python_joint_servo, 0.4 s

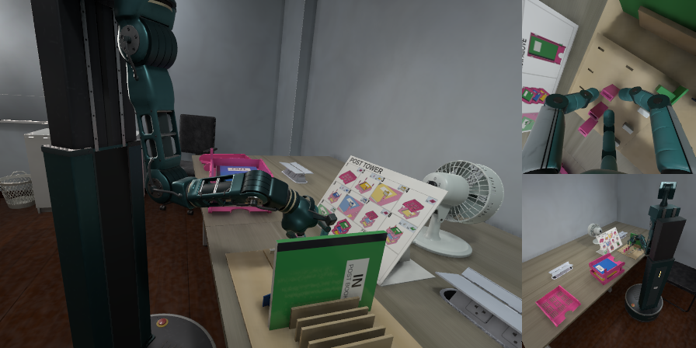R joints 4 2 105 45 -58 132, 517 75 837, 33 26 -91, -73 -54 -42, 36, tips 0 -27 153, 22 13 152, -22 13 153. Torso joints 679. Base. Camera 584 -561 1211, -32 91 -27, 94 35 7
arm.servo_j([0.073, 0.040, 1.827, 0.779, -1.015, 2.310])
arm.gripper.move(0.036)
arm.move_thumb(0.000, -0.027, 0.153)
arm.move_index(0.022, 0.013, 0.152)
arm.move_middle(-0.022, 0.013, 0.153)
torso.move(0.679)
base.move(0.000, 0.000, 0.000)

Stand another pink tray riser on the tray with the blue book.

arm.servo_j([0.065, 0.038, 1.811, 0.780, -0.990, 2.301])
arm.gripper.move(0.035)
